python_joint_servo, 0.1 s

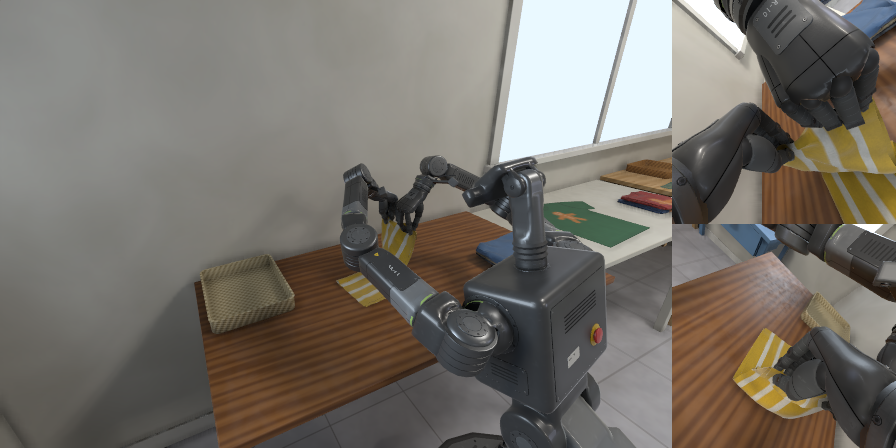R joints 112 37 -66 91 114 -84 -25, 505 -84 200, 0 0 -100, 6 100 0, 0, tips 16 37 124, 21 52 126, 2 50 126, -12 45 121, -28 49 109. L joints 116 2 -74 43 118 -78 -50, 616 -91 201, 4 -12 -99, 6 99 -12, 0, tips 14 -38 125, 22 -53 127, 3 -51 127, -13 -47 121, -28 -49 110. Torso joints 129. Base. Camera -192 699 701, 75 -52 -41, -59 -81 -5
right.servo_j([1.950, 0.638, -1.157, 1.594, 1.994, -1.474, -0.441])
right.gripper.move(0.000)
right.move_thumb(0.016, 0.037, 0.124)
right.move_index(0.021, 0.052, 0.126)
right.move_middle(0.002, 0.050, 0.126)
right.move_ring(-0.012, 0.045, 0.121)
right.move_little(-0.028, 0.049, 0.109)
left.servo_j([2.031, 0.035, -1.300, 0.757, 2.067, -1.367, -0.867])
left.gripper.move(0.000)
left.move_thumb(0.014, -0.038, 0.125)
left.move_index(0.022, -0.053, 0.127)
left.move_middle(0.003, -0.051, 0.127)
left.move_ring(-0.013, -0.047, 0.121)
left.move_little(-0.028, -0.049, 0.110)
torso.move(0.129)
base.move(0.000, 0.000, 0.000)

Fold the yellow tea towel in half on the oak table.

right.servo_j([1.946, 0.663, -1.146, 1.592, 2.003, -1.495, -0.462])
right.move_thumb(0.021, 0.078, 0.100)
right.move_index(0.018, 0.024, 0.111)
right.move_middle(0.006, 0.036, 0.118)
right.move_ring(-0.011, 0.042, 0.119)
left.servo_j([2.020, 0.026, -1.286, 0.769, 2.059, -1.326, -0.870])
left.move_thumb(0.021, -0.084, 0.097)
left.move_index(0.018, -0.024, 0.112)
left.move_middle(0.006, -0.034, 0.118)
left.move_ring(-0.012, -0.047, 0.121)
